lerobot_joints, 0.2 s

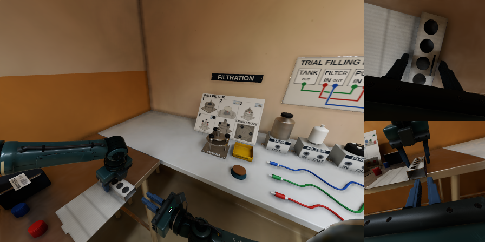R joints 10 32 -52 115 -51 -15 -103, 435 5 13, 74 67 1, 67 -74 0, 14. L joints 102 20 -116 90 82 -76 -68, 534 123 29, 26 23 -94, 66 -75 0, 65. Torso joints 359. Base. Camera 117 -28 461, 87 -28 -41, -31 -95 0
{"right_j1.pos": 9.6, "right_j2.pos": 32.0, "right_j3.pos": -52.5, "right_j4.pos": 114.9, "right_j5.pos": -50.6, "right_j6.pos": -15.0, "right_j7.pos": -103.3, "right_grip.pos": 13, "left_j1.pos": 102.3, "left_j2.pos": 20.5, "left_j3.pos": -116.0, "left_j4.pos": 90.0, "left_j5.pos": 82.4, "left_j6.pos": -75.7, "left_j7.pos": -67.7, "left_grip.pos": 59, "t1.pos": 358.6, "forward.pos": 0.0, "left.pos": 0.0, "turn_left.pos": 0.0}

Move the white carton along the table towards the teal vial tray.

{"right_j1.pos": 9.6, "right_j2.pos": 32.0, "right_j3.pos": -52.4, "right_j4.pos": 114.9, "right_j5.pos": -50.6, "right_j6.pos": -14.9, "right_j7.pos": -103.3, "right_grip.pos": 13, "left_j1.pos": 102.0, "left_j2.pos": 20.5, "left_j3.pos": -116.1, "left_j4.pos": 90.0, "left_j5.pos": 82.0, "left_j6.pos": -75.4, "left_j7.pos": -67.5, "left_grip.pos": 59, "t1.pos": 358.6, "forward.pos": -0.1, "left.pos": 0.0, "turn_left.pos": 0.0}
